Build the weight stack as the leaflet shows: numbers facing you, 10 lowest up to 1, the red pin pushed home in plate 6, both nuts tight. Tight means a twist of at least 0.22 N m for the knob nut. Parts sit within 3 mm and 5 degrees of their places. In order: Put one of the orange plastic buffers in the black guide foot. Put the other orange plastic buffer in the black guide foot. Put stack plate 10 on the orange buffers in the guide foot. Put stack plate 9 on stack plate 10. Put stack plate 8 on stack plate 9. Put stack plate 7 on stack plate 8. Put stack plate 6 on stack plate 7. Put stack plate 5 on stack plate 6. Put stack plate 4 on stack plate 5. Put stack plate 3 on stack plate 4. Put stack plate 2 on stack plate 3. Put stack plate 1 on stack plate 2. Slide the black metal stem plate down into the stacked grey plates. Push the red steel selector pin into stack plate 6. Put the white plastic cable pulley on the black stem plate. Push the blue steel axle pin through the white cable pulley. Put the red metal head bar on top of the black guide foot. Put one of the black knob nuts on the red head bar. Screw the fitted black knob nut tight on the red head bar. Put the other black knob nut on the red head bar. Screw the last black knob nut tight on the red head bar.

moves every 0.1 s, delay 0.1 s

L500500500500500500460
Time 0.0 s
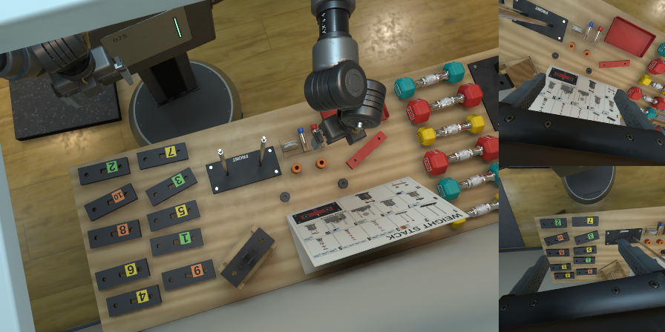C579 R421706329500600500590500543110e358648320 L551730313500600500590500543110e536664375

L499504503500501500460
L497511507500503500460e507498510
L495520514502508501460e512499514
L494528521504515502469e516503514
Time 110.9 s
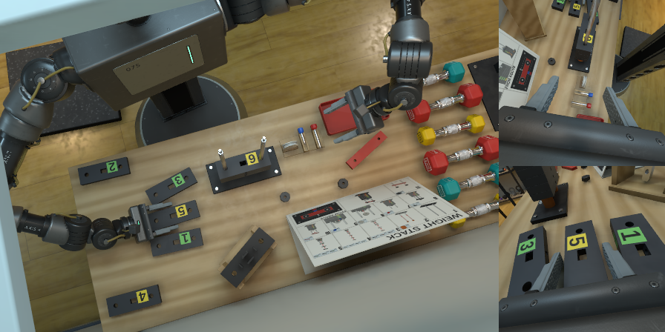C579 R441823271587540528530500405064e330756268 L553757326438576481471500596072e586702405

hold
R500500500500500500460
R500500500500500500460
R500500500500500500460
hold
R500500501500500500490
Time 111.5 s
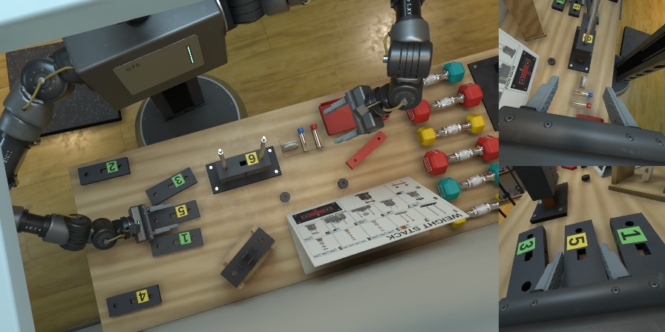C579 R441823271587540528530500405056e331757268 L553757326438576481471500596072e586702405

R500500501500500500490
R500500501500500500490
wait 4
R500494501
R500488501
R501476501
R503465503
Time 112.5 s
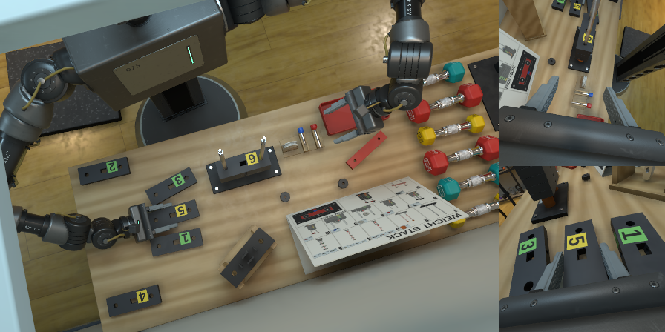C579 R441822272587541528530500405056e330756268 L553757326438576481471500596072e586702405

R505453506
R506447509e492476500
R509442512e494475499
R510443515e496477499
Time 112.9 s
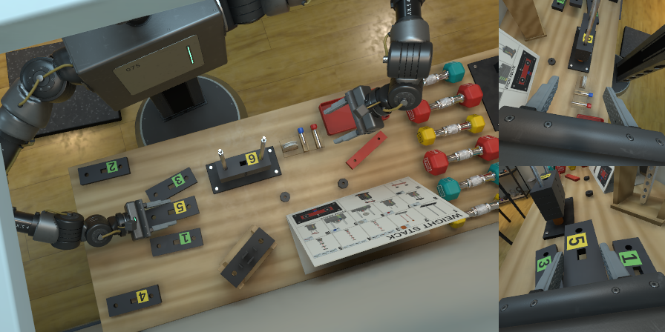C579 R443806274587541527530500405056e326748269 L553757326438576481471500596072e586702405

R511442516e498480499
R511443516e500480498
R511444516e503477496
R511444516e504474495
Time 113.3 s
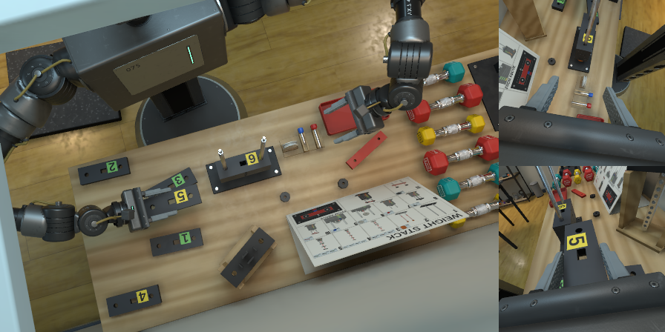C579 R447783280587541527530500405056e325739268 L553757326438576481471500596072e586702405

R511443515e506474496
R511444516e508474495 Le500499500
R512443516e510471495
R512444516e512471495
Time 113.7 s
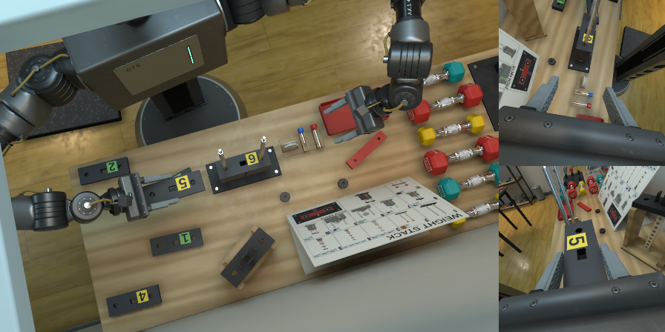C579 R452760286587541527530500405056e328727266 L553757326438576481471500596072e586702405

R512444516500501498500e512469497
R512444516e512467498
R513447516e517466499
R517452516e521466498
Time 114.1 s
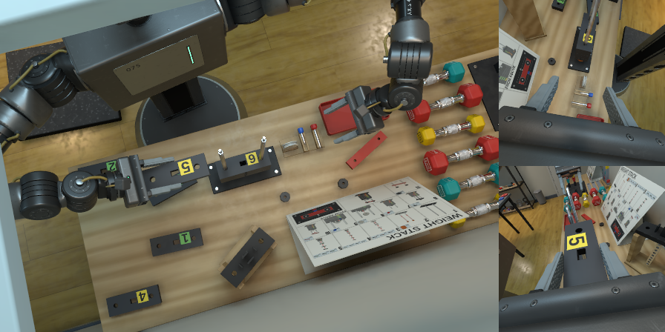C579 R457738293587541527529500404056e333714264 L553757326438576481471500596072e586702405

R524464516e529471495
R531477516e537476492
R539489516501500499500e547482489
R545499515e554487488
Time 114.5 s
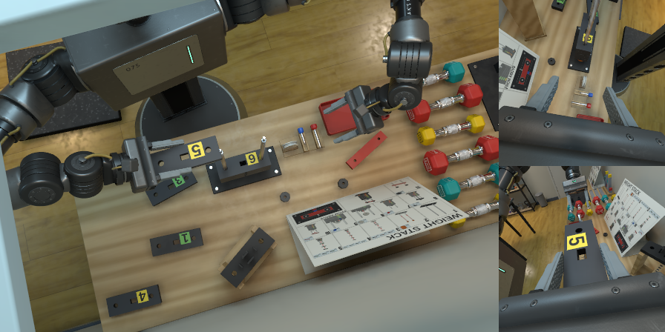C579 R466724299587541527529500404056e345701262 L553757326438577481471500596072e586702405

R548508515e559493489
R547511514e558499491
R540511512500501499500e550501495
R532509510e540502497
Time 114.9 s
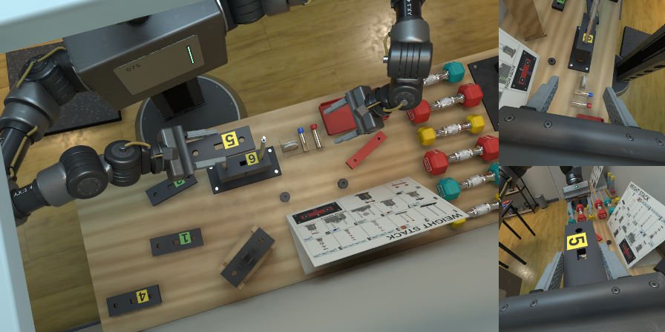C579 R486726306587540527529500404056e369697258 L553757326438577481471500596072e586702405

R521505507e527502499
R512502504e515503499
R505500501e506502500
Re501501500
